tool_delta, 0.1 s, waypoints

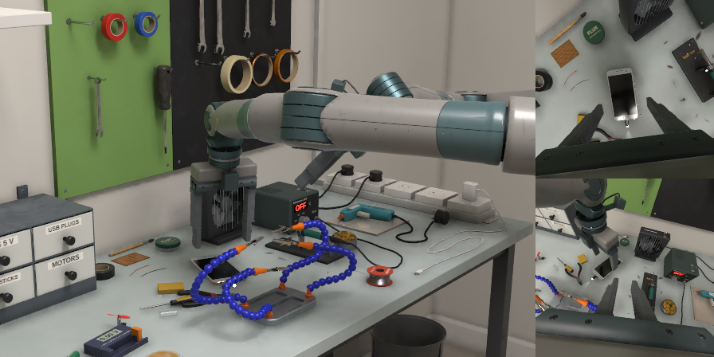R 84 479 1770, -58 74 34, 51 1 86, 30. L -92 609 1772, -4 100 9, 91 0 41, 100. Camera 689, 0 26 97, 100 -1 0

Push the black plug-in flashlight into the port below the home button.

R500500500 L494505464499500500500
